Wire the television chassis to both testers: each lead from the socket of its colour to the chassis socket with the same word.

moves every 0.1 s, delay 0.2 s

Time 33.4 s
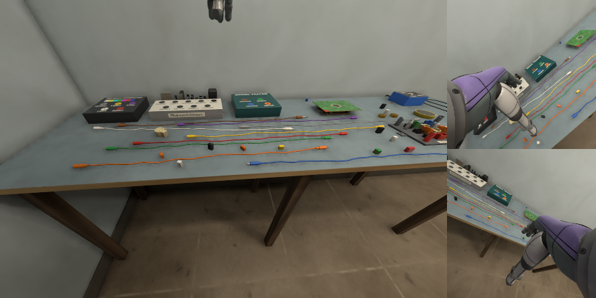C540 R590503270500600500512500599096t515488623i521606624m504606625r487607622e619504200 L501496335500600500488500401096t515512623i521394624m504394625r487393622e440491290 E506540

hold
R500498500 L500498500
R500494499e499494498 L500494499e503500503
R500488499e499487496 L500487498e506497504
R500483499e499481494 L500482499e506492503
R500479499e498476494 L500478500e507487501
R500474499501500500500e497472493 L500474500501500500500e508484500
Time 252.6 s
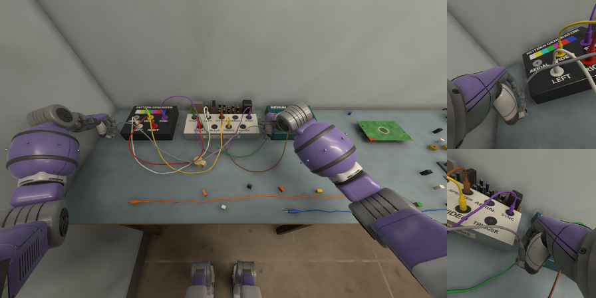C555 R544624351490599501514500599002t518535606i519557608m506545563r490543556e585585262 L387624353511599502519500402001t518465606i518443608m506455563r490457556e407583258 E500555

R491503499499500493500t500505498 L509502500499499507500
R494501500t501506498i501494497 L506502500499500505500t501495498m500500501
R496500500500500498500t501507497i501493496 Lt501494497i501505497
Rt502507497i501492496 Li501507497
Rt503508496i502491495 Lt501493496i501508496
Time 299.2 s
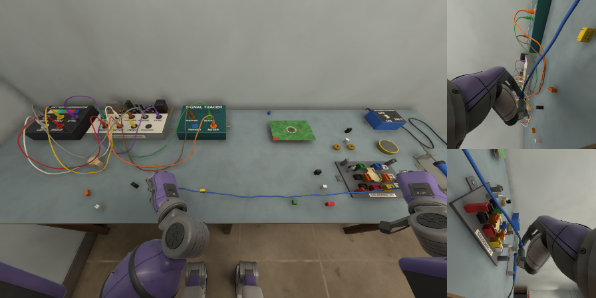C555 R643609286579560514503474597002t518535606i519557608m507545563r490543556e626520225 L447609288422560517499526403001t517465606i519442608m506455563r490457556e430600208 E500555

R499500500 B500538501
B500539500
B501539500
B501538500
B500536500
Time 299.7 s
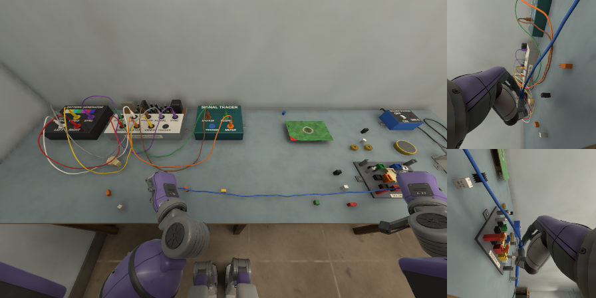C555 R643609286579560514503474597002t518535606i519557608m507545563r490543556e628520225 L447609288422560517499526403001t517465606i519442608m506455563r490457556e432600207 E500555

B500533500
B500530500
B500527500
B500522500
B500517501
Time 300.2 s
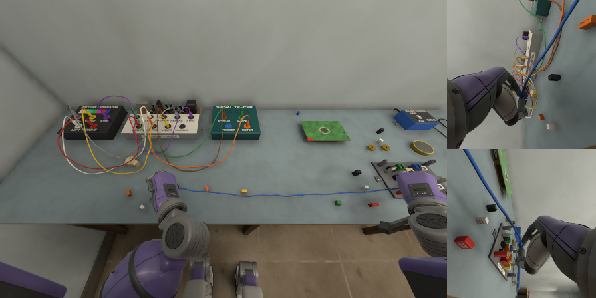C555 R643609286579560514503474597002t518535606i519557608m507545563r490543556e628520225 L447609288422560517499526403001t517465606i519442608m506455563r490457556e432600207 E500555

B501510501
B500505500
hold
hold
hold
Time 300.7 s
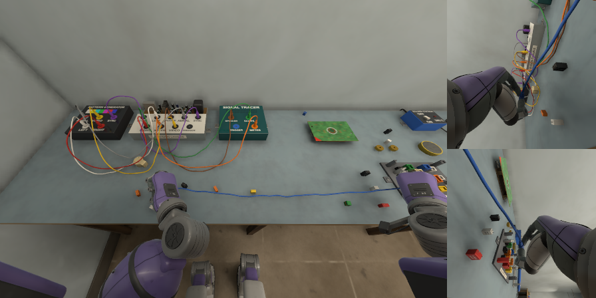C555 R643609286579560514503474597002t518535606i519557608m507545563r490543556e626520225 L447609288422560517499526403001t517465606i519442608m506455563r490457556e430600207 E500555

hold
hold
hold
hold
hold
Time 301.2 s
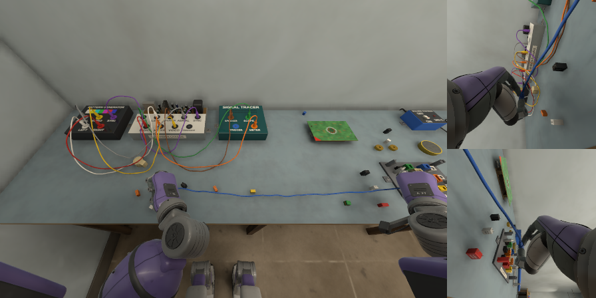C555 R643609286579560514503474597002t518535606i519557608m507545563r490543556e626520225 L447609288422560517499526403001t517465606i519442608m506455563r490457556e430600207 E500555

hold
hold
R500496514499499501500 L500496514500500499500
R500492529497498502500 L500492529500500498500
R500489544496497503500i500495497m500500501 L500489544499500496500
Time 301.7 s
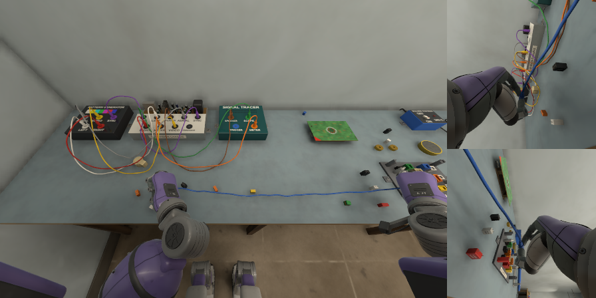C555 R643608290578560514502475597002t518535606i519557608m507545563r490543556e626520225 L447608292422561517499526403001t517465606i519442608m506455563r490457556e431601209 E500555

R498487550496496504500t500503499 L498487550499500496500e514508545
R488485548495495505500t500504498i501495497 L490486548499500495500t501496498e506504544
R474486540493494506500t500505498i501494497 L480486540499500494500t501495498i501505498e496499535
R458487527492493506500t500504498i501495497m500500499 L469487526499500492500t501494497i501505497
R450488516492493506500i501496498 L463488515499499492500t501493497i501506497
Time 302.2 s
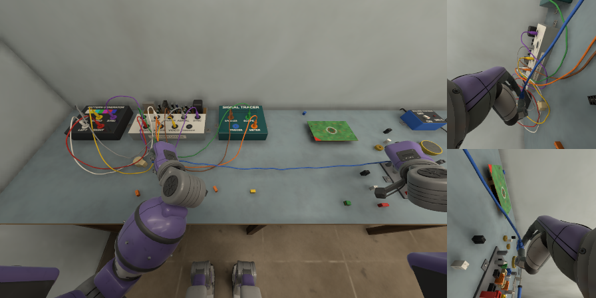C555 R638602310573567513497484599002t518534606i519557608m507545564r490543556e626524227 L444602313427566515502524403001t518465606i519443608m506455563r490457556e435604229 E500555

R445489511492493507500 L460489510499499492500t501494497
R446490511492494508500t500504499 L460490512499500491500t501493497
R446492514493496509500m500500501 L460491515499500490500t501492496i501507496
R448493518494498511500 L462493517499499489500t501493497i501506497r500500499e480491512
R449495522495500513500 L464495521498499487500t501492496i501507496
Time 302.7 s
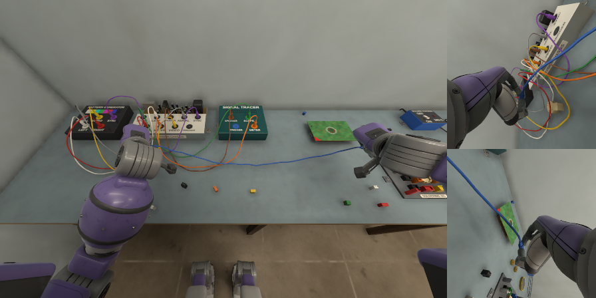C555 R611597318562578510488496599002t518535606i519557608m507545563r490543556e626534231 L424597320438577512506521402001t518465606i519443608m506455563r490457556e426601233 E500555

R451497525497502514500 L466496525498499486500t501493497i501506497m500499499
R453499528498505515500e479541537 L468499528497499484500t501492496i501507496
R455500531499507517500 L470500530497499483500t501491496i502508496
R456501533500509518500 L471500532497499482500
R456502534500509518500t501504498i501495497 L471501534497498482500t501490495
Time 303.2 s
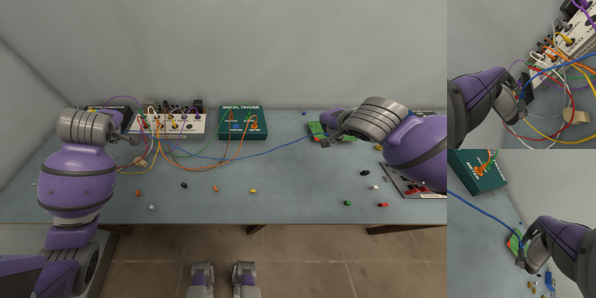C555 R585596331540592503494499600002t518535607i519557608m507545564r490543556e617556248 L408597333460591507513513402002t518465606i519443608m506454562r490457555e419596245 E500555

R456503534500509518500 L471503534497498482500i501509495
R457506533501509518500 L472506533498499482500
R462517528501508518500t500505498m500500499 L477516528499499482500
R469528522501506517500t500504498 L482528522499499483500
R480541513501504515500t500505498i500494497 L491541513500499485500
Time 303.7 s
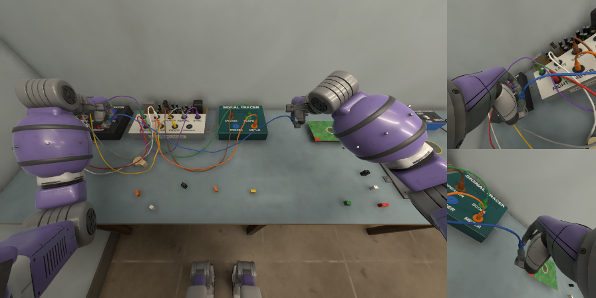C555 R563600348509600500510500599002t518535606i519557608m507545564r490543556e601569265 L395600350491600501518502402001t518465606i520442608m506454562r490457555e416587261 E500555

R489547506502502513500t500506497e494517488 L498548506502500488500
R494547500502500509500t500507497i501493496 L505548501502500492500
R494542499502500506500t501508496i502492495 L508543499501500495500
R490527499501500500500t501509495i502491494 L512527499500500500500
R487512500500500495500t501508496i502492495 L513513499500500505500t501494497i499507496
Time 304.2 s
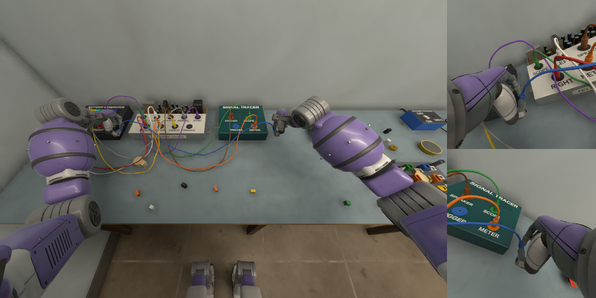C555 R554623352489599501514500599002t518535606i519557608m507545563r490543556e595578262 L396623353511599501519499402001t518464606i520442608m506454562r490457555e419589261 E500555

R489503500499500493500t500507497i501493496r500500499 L512503501500500507500t501496499i499504498
R491503500499500494500t500503499i500496498 L509503500499500507500m500501501r500500501
R494502499500500496500t501504498i500495497 L506501500499500504500t501495498i501505498
Rt502505498i501494497 L504500500t501494497i501506497
Rt502507497 Lt502493496i501507496
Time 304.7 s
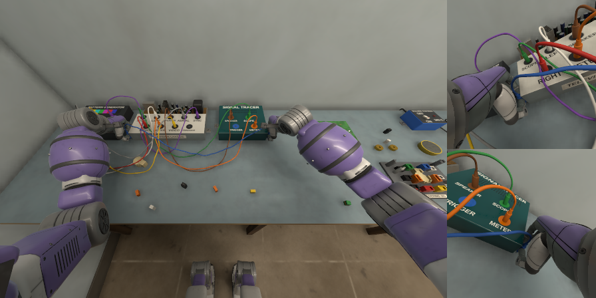C555 R551625352498600501514500599002t516535606i518557608m507545563r490543555e590580264 L399625353502600501519500402001t517464606i519442608m506455563r490457556e422591259 E500555

Ri501492496 Lt502492496i502508495
Rt503508496i502491495 Lt502491496i502509495
Rt503509496 Lr500500499
Li501510495
R498499499t503511495i502489494r500500501 L502500500t502490495i501511494
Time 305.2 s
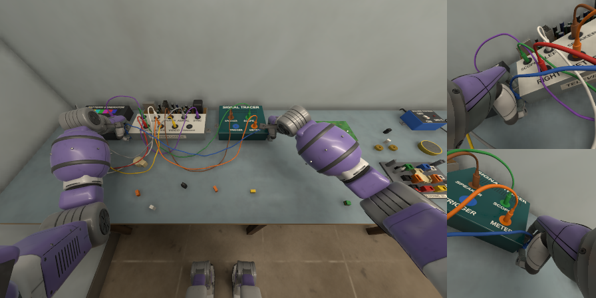C555 R551625352498600501514499599001t517535606i519557608m507545563r490543555e590580264 L399625353502600501519500402000t517464606i519442608m506455563r490457556e422591259 E500555

R505495494t503515492i503486491 L495496495t503486492i503514491
R512488488500499500500i503485491 L487488488t503485492i503515491
R512471485500498500500t502514493i503486492 L488471485500501500500t503486493i503514492m500499499
R504455486500497500500t501509496i502490495r500500499 L497455487500502500500t501491495i502509495
R499445488500497500500t501508496i501492495 L504445489501502500500t501492496i501508496
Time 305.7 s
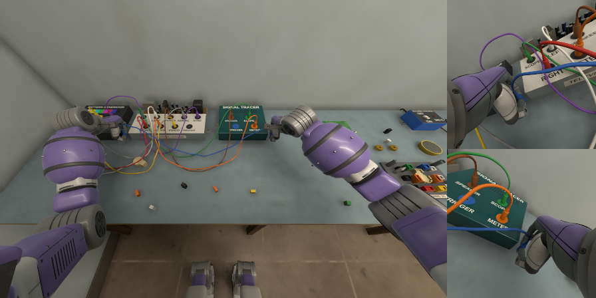C555 R554620348498600501513499599001t518535606i518557608m507545563r490543556e595578261 L396620349502600501518500402000t518464606i519442608m506455563r490457555e419591257 E500555

R496444488500497501500t501509495i502491494e513480508 L507444488501502500500t501491495i502509495
R491449487501496501500t502511494i503489493 L516449487501503499500t501489494i502511493
R485453486501495501500t502513493i503488493 L526453485501504499500t501488493i502512492e502497508
R478466485502495501500t502514492i501486491 L539466485501504499500t502486492i503514491
R473478486502495501500t503515492i496486491 L549478486502504499500t502485491i503515491
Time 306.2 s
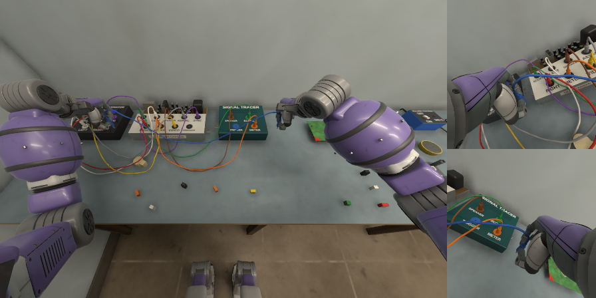C555 R550593341497600503506497600000t517535606i526556608m507545563r490543555e600570264 L402593343503600503514503401001t518464606i518442608m506454562r490457555e416588259 E500555

R470491486502496500500t504513493i496487492 L554491486502504499500
R468496487503496500500t504509496i499490494m500501499 L556496487503503499500
R467499487503495501500t503507496i501492495 L558499487503503498500
R468499488503495501500 L556499487503503499500
R468499489503495501500t501508496 L556499488503504499500
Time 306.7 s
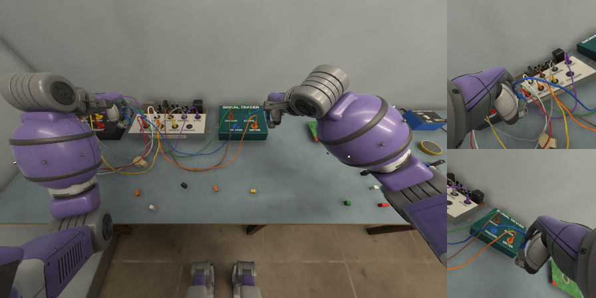C555 R535587335496600508498492600002t519535607i518557608m507545562r490543555e595572268 L429587336504600508508508401001t518464606i519442608m506454562r490457555e426594257 E500555

R468499492502496501500t500508496i501493496 L556499492502504499500
R469501503501495501500 L555501503501504498500e516501508
R472503518500495501500 L550502517500504499500e511494518
R480507535498496501500 L536507534497504499500e501486527
R488511547496497501500t501509496m500500501 L523511546496503499500e501482531
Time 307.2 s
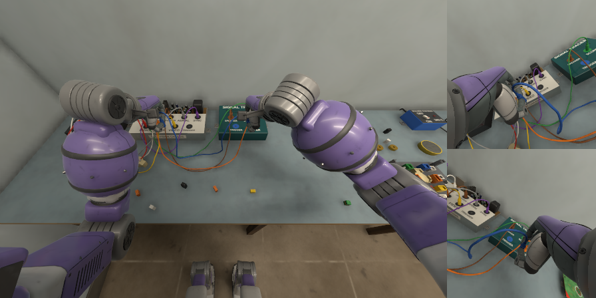C555 R518588336493599510489490599002t519534607i518557608m507546562r490543555e585576274 L459587337506599511501511401001t518464606i519442608m506454562r490457555e436597259 E500555

R495521549496497501500t501510495i502491495 L511522548497501499500e503487524
R498531543t501512494i502490494 L508531542498501499500
R500538535t501513493i502488493 L506538534e502497506
R501540529t501515492i502487492 L504540529e496496503
R501537519t502516490i502485490 L501537519e495499498
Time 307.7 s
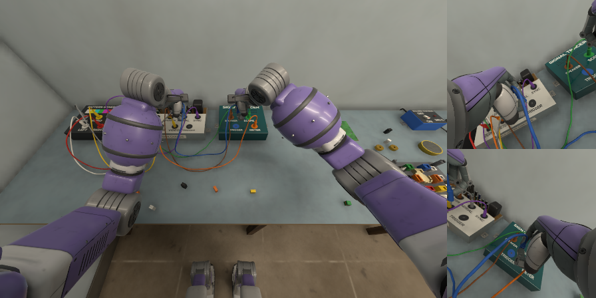C555 R515599356492600505486494599002t519535607i520557608m507546563r490543555e576574280 L466599356507600505498505400001t518464606i519442608m506454562r490457555e438591269 E500555

R501531509500500500500 L499531510
R501519503t503515491 L491519503
Rt502515492i502486491 L483508501t501488494i502512493
Rt501514492 L478502500t500493497i501508496
Rt501510495i502491495m500500499 L479501500
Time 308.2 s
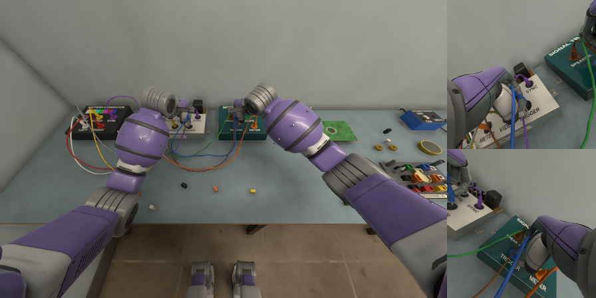C555 R516612361492600505486494599002t518535607i519557608m507546563r490543555e573577280 L462612361507600506498506400000t517464606i522443608m506454562r490457555e435591268 E500555

Rt501508496i501492496 L496501500
L514500501
L519500500
L511499500
hold
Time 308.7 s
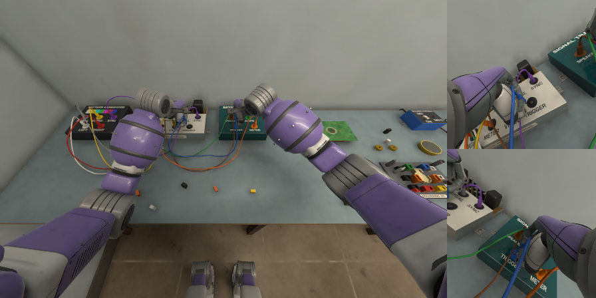C555 R516612361492600505486494599002t517535607i519557609m507546562r490543555e573577279 L463612361507600506498506400001t517464606i519443609m506454562r490457555e435591268 E500555

R500500500
hold
hold
hold
hold
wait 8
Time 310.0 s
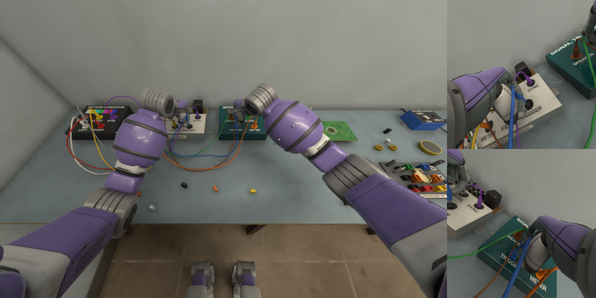C555 R516612361492600505486494599002t517535607i519557609m507546562r490543555e573577279 L464612361507600506498506400001t517464606i519443609m506454562r490457555e436591268 E500555

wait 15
R500502499499500502500t501510495i501491495m500499501r500500501 L501502500502500500500t502491496i501509495m500500501
R499504499498501504500t501513493i502488493 L501503500503500499500t503488493i502512492r500500501
R499507499i503487492 L501506500t502487493
R500507500499500502500 L500507500
R500506500
Rt502515492i503486492 Lt503486492i502514491
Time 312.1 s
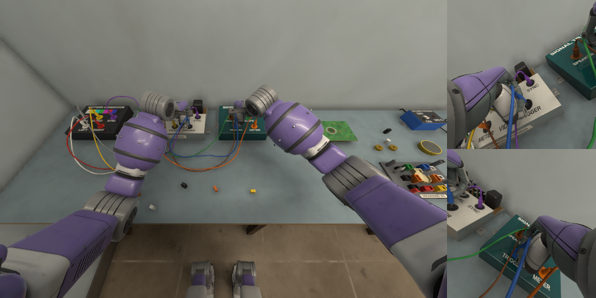C555 R515614361488599503487495599001t517535607i518557608m507545563r490543556e573578279 L464614361508599508499509400001t517464606i519443608m506454563r490457556e436592266 E500555

Rt503517490i504484490 Lt503483490i502516489
Rt503520488i504482488 Lt504481488i503518487
Rt504522485i505480485 Lt504479486i504520485
Rt504525482i506477482 Lt504475483i504523482
R500504499t504526481i506476481 L500504500t505474482i505524481
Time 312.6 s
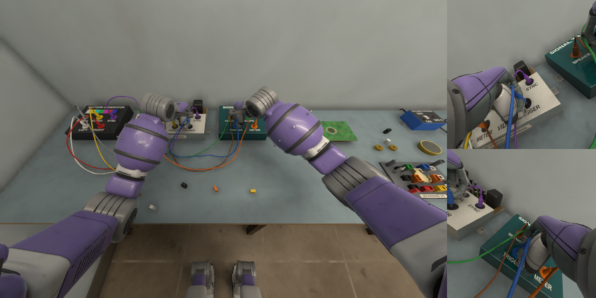C555 R515614361488599503487495599001t517535607i518557608m507545563r490543556e573578278 L464614361508599508498509400001t516464606i519443608m506454563r490457556e436592266 E500555

R501506499 L500506500r500500499
R501508499 L500508499
R501509499 L500508500
L500506500
L500506500
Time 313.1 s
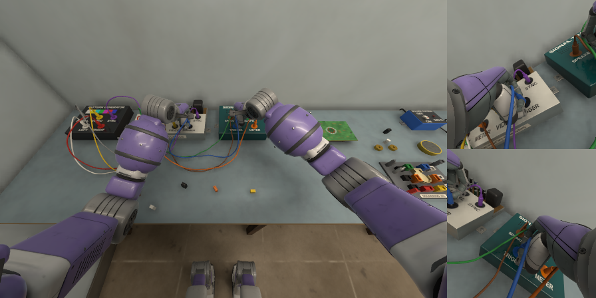C555 R515616361487599504487495599000t517535607i518557608m507545563r490543556e573579278 L464616361508599509498509400001t516464606i519442608m506454563r490457555e436593266 E500555

hold
hold
R500503499499500499500t504525482i505476482 L500503500t505476483i505523482m500501500r500500501
R500501499t503516490i504485490m500499504r500499503 L500501500t503485491i503515490m500501503r500501504
Rt501502498i500499497m499500507r500497507 Lt502499498i500501497m500500506r500502508
R501500499500500499500t501495500i499507499m499499510r500499507 L500500500t501506501i499494499m500502508r500501507
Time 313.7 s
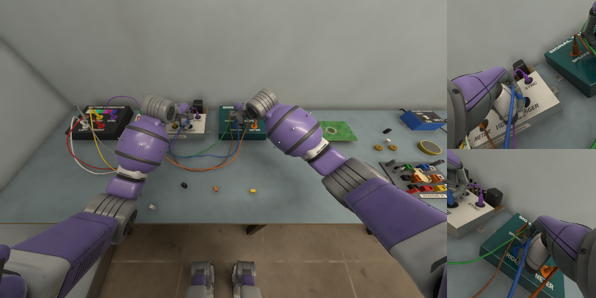C555 R515616361488599503487495599000t517535607i518557608m507544565r490543558e573579278 L464616361508599508498509400000t516464606i519442608m506455565r490458558e436593265 E500555

R500496499501500496500t500493500i499508499m500500508r500499506 L501496500499500503500t501507501i499493499m500501507r500501506
R499491501501500493500t500493501i499508500m500500505r500499504 L501491501498500505500t501508502i499493500r500501504
R498490501501500492500t500497500i500503500 L501490501498500506500t500503500i499495501m500500502
R499492501501500493500i500500501 L501493500497499505500m500500502
R499495500t500501500 L501495500t500498499
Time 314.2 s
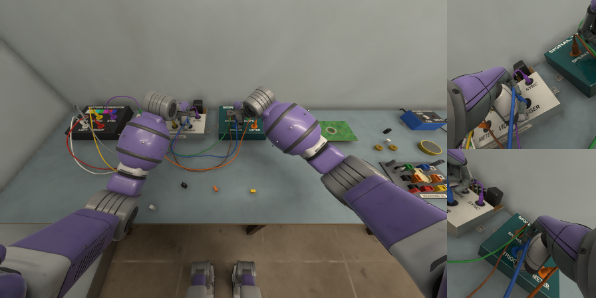C555 R516613361496600504486495599011t517529607i518566607m506544574r490540566e572577280 L464613361503600506498507400011t518472607i518435607m506457573r490460566e436591268 E500555

hold
Ri500499500 Lt500499500
Li500501500
Rt500501500i500497500 Lt500499500i500502500
R501499500t500504500i500495500 L499500501t500496500i501505500
Rt500504500i500495500 L497501502i501505500
R501499500t500504500i501494500 Li501505500
